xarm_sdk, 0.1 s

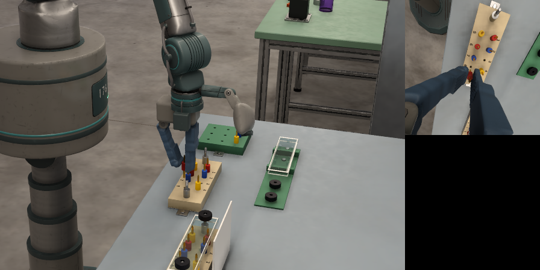R 441 -370 81, 2 0 -100, 99 -14 2, 10. Camera 601 -1638 752, -9 90 -43, 99 11 3
arm.set_servo_cartesian([441.0, -369.9, 81.0, 178.8, -0.3, 81.7])
arm.set_gripper_position(99)

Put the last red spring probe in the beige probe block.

arm.set_servo_cartesian([441.9, -369.3, 69.6, 178.7, 0.2, 81.7])
arm.set_gripper_position(76)
